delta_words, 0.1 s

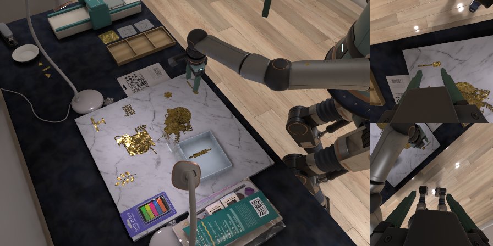R 240 587 892, 0 100 0, 26 0 97, 80. L 20 901 876, -7 98 16, 43 17 -88, 49. Camera 1708, -1 80 61, 100 1 0

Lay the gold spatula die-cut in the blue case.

R right 0 tipaway 0 L left 3 down 10 away 15 tipaway 1 tipleft 1
